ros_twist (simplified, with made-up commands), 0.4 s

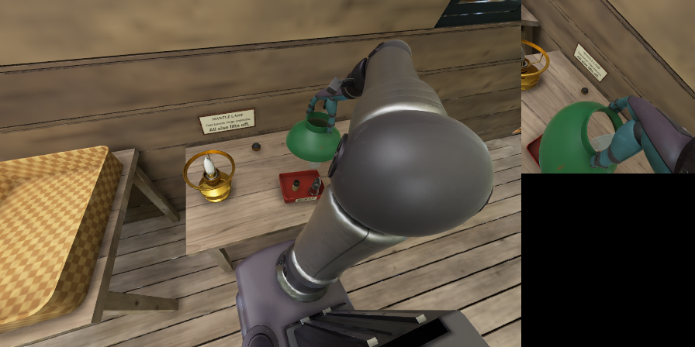R 431 -204 380, 0 0 -100, 98 17 0, 85, tips 15 -2 125, 24 98 126, 6 98 126, -10 42 56, -22 42 51. Base. Head -17 52. Camera 13 131 730, 59 -18 -79, -29 -96 0

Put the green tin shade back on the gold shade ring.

twist: {linear: {x: 0.059, y: 0.263, z: 0.024}, angular: {x: 0.00, y: 0.00, z: 0.59}}
gripper: {position: 0.071}
thumb: {thumb_x: 0.000, thumb_y: 0.000, thumb_z: 0.000}
index: {index_x: 0.000, index_y: 0.000, index_z: 0.000}
middle: {middle_x: 0.000, middle_y: 0.000, middle_z: 0.000}
ring: {ring_x: 0.000, ring_y: 0.000, ring_z: 0.000}
little: {little_x: 0.000, little_y: 0.000, little_z: 0.000}
cmd_vel: {linear: {x: 0.000, y: 0.000}, angular: {z: 0.000}}
head: {pan: 0.00, tilt: 0.00}
